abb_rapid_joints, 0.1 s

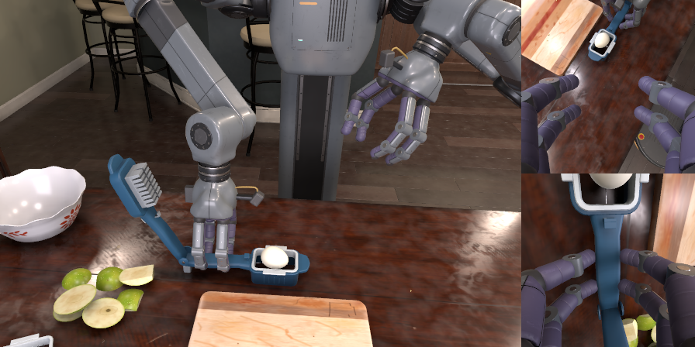R joints -62 145 36 107 92 -45 63, 671 -203 36, 19 -1 -98, 98 2 19, 28, tips 22 -24 174, 22 24 175, -22 22 174, -22 -23 175. L joints 42 49 -29 115 -101 89 -104, 557 86 256, 24 -46 -86, -87 -49 2, 74, tips 22 47 176, 22 -46 176, -22 -47 176, -22 47 176. Torso joints 587. Camera 1250 -52 624, -83 -9 -55, -10 99 0
T_ROB_R: MoveAbsJ [-62.4,144.7,35.9,106.8,92.0,-44.6,63.0], vmax, fine, tool0;
T_ROB_R: g_MoveTo 28.0;
T_ROB_R: Set_thumb [22.1,-23.7,174.3];
T_ROB_R: Set_index [22.1,23.6,174.6];
T_ROB_R: Set_middle [-22.1,22.2,174.1];
T_ROB_R: Set_ring [-22.1,-23.3,174.5];
T_ROB_L: MoveAbsJ [42.5,49.3,-29.3,114.7,-100.9,89.5,-103.9], vmax, fine, tool0;
T_ROB_L: g_MoveTo 74.5;
T_ROB_L: Set_thumb [22.1,47.2,175.7];
T_ROB_L: Set_index [22.1,-46.4,175.7];
T_ROB_L: Set_middle [-22.1,-46.9,175.8];
T_ROB_L: Set_ring [-22.1,46.8,175.7];
Set_torso [586.5];

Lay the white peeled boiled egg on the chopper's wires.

T_ROB_R: MoveAbsJ [-62.2,144.7,35.9,107.0,91.9,-44.7,63.3], vmax, fine, tool0;
T_ROB_R: g_MoveTo 31.1;
T_ROB_R: Set_thumb [22.1,-25.7,174.3];
T_ROB_R: Set_index [22.1,25.6,174.5];
T_ROB_R: Set_middle [-22.1,24.2,174.1];
T_ROB_R: Set_ring [-22.1,-25.3,174.5];
T_ROB_L: g_MoveTo 74.9;
T_ROB_L: Set_thumb [22.1,47.3,175.7];
T_ROB_L: Set_middle [-22.1,-47.3,175.8];
T_ROB_L: Set_ring [-22.1,47.2,175.7];
